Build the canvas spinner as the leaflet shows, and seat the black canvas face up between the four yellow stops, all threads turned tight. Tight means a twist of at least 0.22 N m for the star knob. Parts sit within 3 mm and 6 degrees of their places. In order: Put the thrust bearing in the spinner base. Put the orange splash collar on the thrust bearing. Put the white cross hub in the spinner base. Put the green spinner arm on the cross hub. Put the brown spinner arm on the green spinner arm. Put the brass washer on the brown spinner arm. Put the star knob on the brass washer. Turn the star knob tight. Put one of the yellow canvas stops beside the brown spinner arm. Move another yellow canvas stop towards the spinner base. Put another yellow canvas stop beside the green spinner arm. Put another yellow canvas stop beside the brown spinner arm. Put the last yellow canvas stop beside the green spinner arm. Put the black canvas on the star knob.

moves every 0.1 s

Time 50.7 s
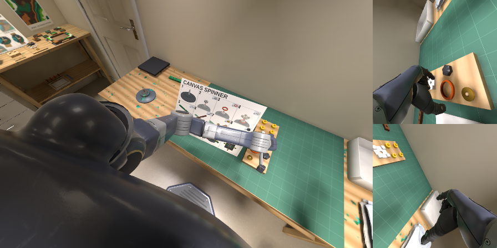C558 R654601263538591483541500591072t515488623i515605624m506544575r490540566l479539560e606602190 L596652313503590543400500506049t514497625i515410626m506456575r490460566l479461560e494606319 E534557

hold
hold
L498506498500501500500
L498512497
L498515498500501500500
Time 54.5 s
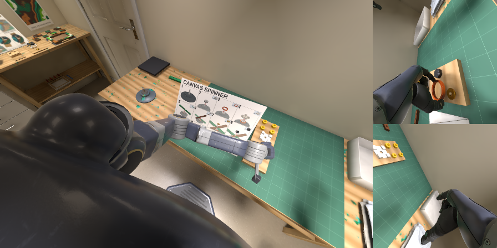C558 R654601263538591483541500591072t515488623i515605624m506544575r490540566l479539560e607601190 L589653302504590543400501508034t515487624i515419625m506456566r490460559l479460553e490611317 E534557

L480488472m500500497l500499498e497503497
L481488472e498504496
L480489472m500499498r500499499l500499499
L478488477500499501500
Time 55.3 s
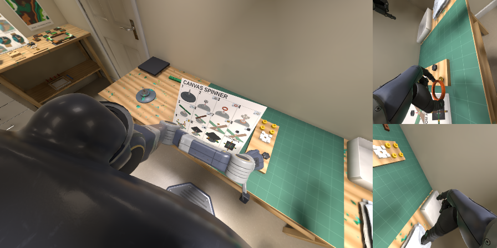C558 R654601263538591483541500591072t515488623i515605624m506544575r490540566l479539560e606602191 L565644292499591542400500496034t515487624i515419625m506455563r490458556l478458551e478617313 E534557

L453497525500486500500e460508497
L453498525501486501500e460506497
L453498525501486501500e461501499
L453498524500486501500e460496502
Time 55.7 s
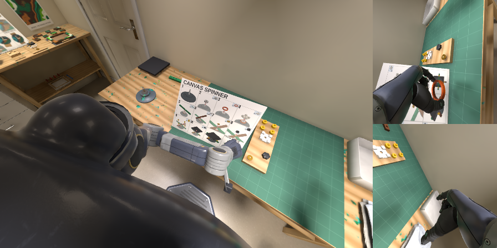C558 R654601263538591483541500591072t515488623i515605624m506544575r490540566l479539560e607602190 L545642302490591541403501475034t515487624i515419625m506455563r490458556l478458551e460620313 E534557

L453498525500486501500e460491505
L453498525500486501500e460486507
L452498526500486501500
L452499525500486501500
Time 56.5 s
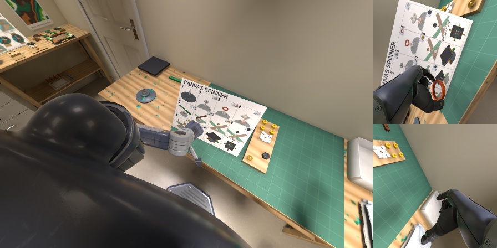C558 R654601263538591483541500591072t515488623i515605624m506544575r490540566l479539560e607602190 L504641324474590534422501437034t515487624i515419625m506455563r490458556l478458551e422602314 E534557

L456498530500486501500
L458497532500486500500
L461497535500486500500
L464498537500486500500
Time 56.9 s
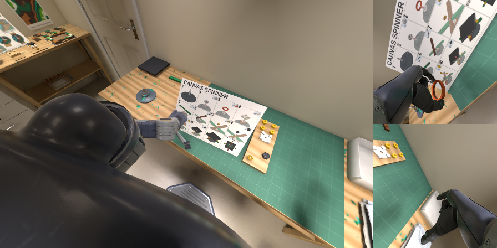C558 R654601263538591483541500591072t515488623i515605624m506544575r490540566l479539560e607602190 L487640337467590528435500424034t515487624i515419625m506455563r490458556l478458551e407591306 E534557

L466498540500487500500
L468497541500487500500
L469497542501487500500
L469498543501488500500e498493502
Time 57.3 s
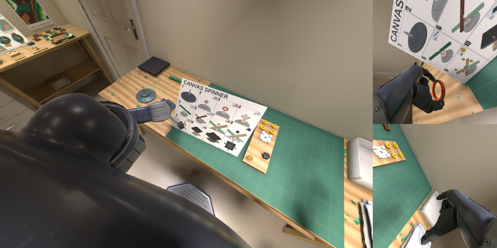C558 R654601263538591483541500591072t515488623i515605624m506544575r490540566l479539560e607602190 L471639357462590519454500411034t515487624i515419625m506455563r490458556l478458551e402587302 E534557

L469498543501487500500e500492507
L470497542501487500500
L470497542500487500500
L470497542500488500500
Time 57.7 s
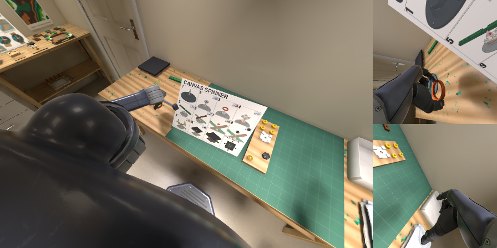C558 R654601263538591483541500591072t515488623i515605624m506544575r490540566l479539560e607602190 L457638376459590511473500404034t515487624i515419625m506455563r490458556l478458551e403584305 E534557

L470497543501488500500e507495516
L470498543501487501500e508494518
L470497542501487501500e511495519
L470497542501488500500e513495520
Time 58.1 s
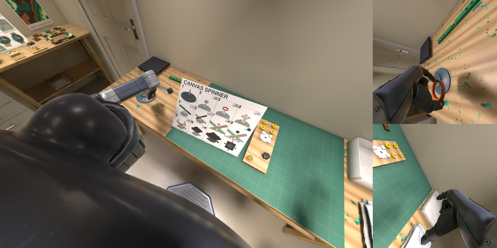C558 R654601263538591483541500591072t515488623i515605624m506544575r490540566l479539560e607602190 L444637395457590503493500400034t515487624i515419625m506455563r490458556l478458551e407582313 E534557

L469497542501488500500e515494522
L469498542501487500500e518494524
L470500542501487500500e522494526
L474507537501489501500
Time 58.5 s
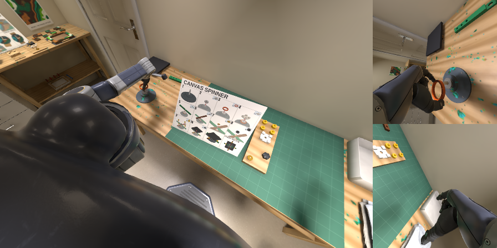C558 R654601263538591483541500591072t515488623i515605624m506544575r490540566l479539560e607602190 L430637414458590494513500401034t515487624i515419625m506455563r490458556l478458551e415579323 E534557

L483522523501494501500
L492534509501497501500
L497533501
L500525499
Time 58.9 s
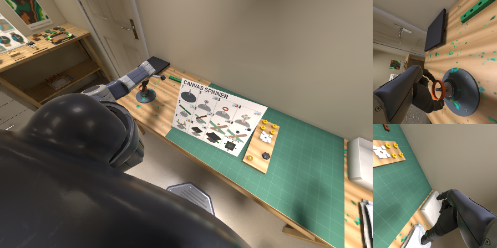C558 R654601263538591483541500591072t515488623i515605624m506544575r490540566l479539560e607602190 L426649421457590491520500402034t515487624i515419625m506455563r490458556l478458551e423584328 E534557

L500512499
hold
hold
hold
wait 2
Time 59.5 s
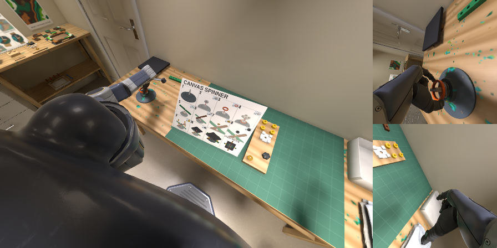C558 R654601263538591483541500591072t515488623i515605624m506544575r490540566l479539560e607602190 L426652421457590492519501402034t515487624i515419625m506455563r490458556l478458551e424586328 E534557

hold
hold
hold
L501499498
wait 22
L501500499
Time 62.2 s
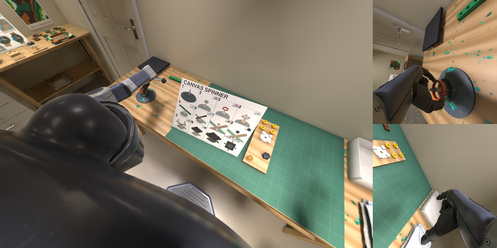C558 R654601263538591483541500591072t515488623i515605624m506544575r490540566l479539560e607602190 L426652421457590492519501402034t515487624i515419625m506455563r490458556l478458551e424586328 E534557

L502502500
L501504500
L500504499
L500504499
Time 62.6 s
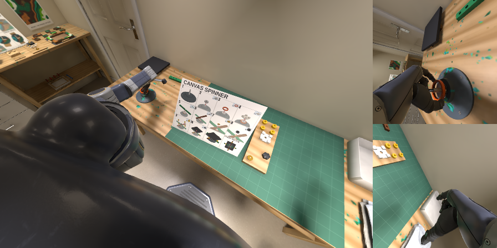C558 R654601263538591483541500591072t515488623i515605624m506544575r490540566l479539560e607602190 L426654421457590492519501402034t515487624i515419625m506455563r490458556l478458551e425586328 E534557

L500504499
L500503499
L500502499
L500501499e501497502
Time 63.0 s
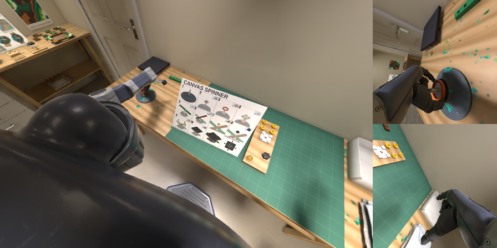C558 R654601263538591483541500591072t515488623i515605624m506544575r490540566l479539560e607602190 L426656421457590492519501402034t515487624i515419625m506455563r490458556l478458551e425587328 E534557

hold
hold
L500499498500500499500
hold
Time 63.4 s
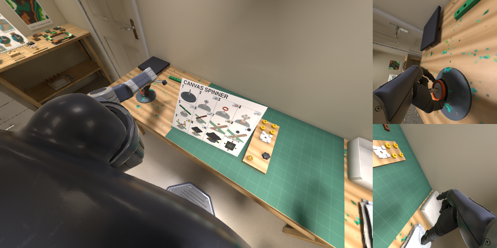C558 R654601263538591483541500591072t515488623i515605624m506544575r490540566l479539560e607602190 L427656421457590492519501402034t515487624i515419625m506455563r490458556l478458551e425586328 E534557

hold
hold
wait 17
R495506507500495500500t500505502i500490502 Lt500489499i501510499
R490513516500489500500t500512502i500483502 Lt500497500i500503500
